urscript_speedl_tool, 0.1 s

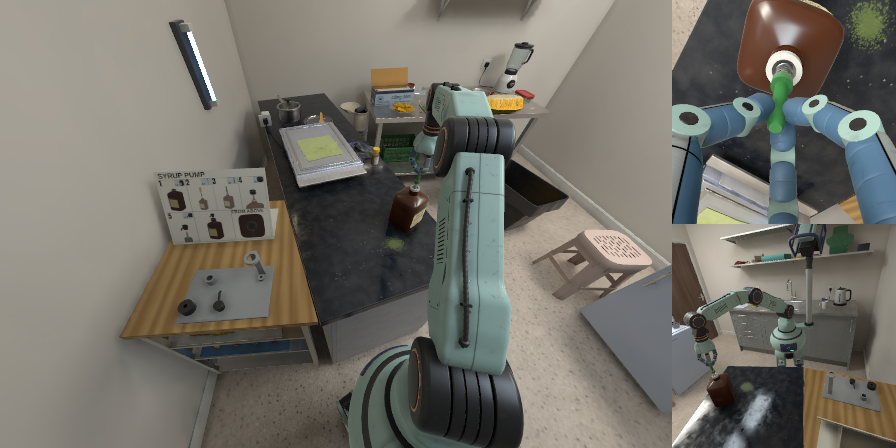R 311 484 703, 4 100 4, -88 5 -47, 4, tips 0 -16 146, 7 3 146, -6 3 146. Base. Camera 1569, 0 74 67, 100 0 0

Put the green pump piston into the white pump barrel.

speedl(in_tool([0.004, 0.005, 0.091, 0.00, 0.00, 0.00]), a=5)
rq_move(255)
set_thumb([0.000, 0.000, 0.000])
set_index([0.000, 0.000, 0.000])
set_middle([0.000, 0.000, 0.000])
set_base([0.000, 0.000, 0.00])
